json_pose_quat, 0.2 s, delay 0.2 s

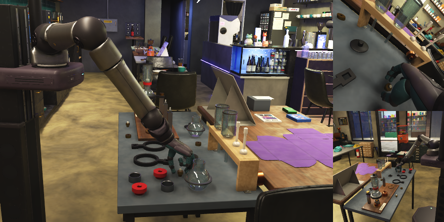R 587 -119 22, 0 0 -100, 98 21 0, 34, tips 15 22 124, 23 72 125, 6 72 125, -10 40 66, -21 39 60. Base. Camera 597 -1229 544, -6 96 -26, 100 7 3
{"arm": {"position": [0.587, -0.119, 0.022], "rotation": [0.001, -0.629, -0.777, 0.000], "gripper": 0.034, "thumb": [0.015, 0.022, 0.124], "index": [0.023, 0.072, 0.125], "middle": [0.006, 0.072, 0.125], "ring": [-0.010, 0.040, 0.066], "little": [-0.021, 0.039, 0.060]}, "base": [0.000, 0.000, 0.000]}

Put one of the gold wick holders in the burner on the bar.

{"arm": {"position": [0.587, -0.124, 0.022], "thumb": [0.015, 0.024, 0.124]}}
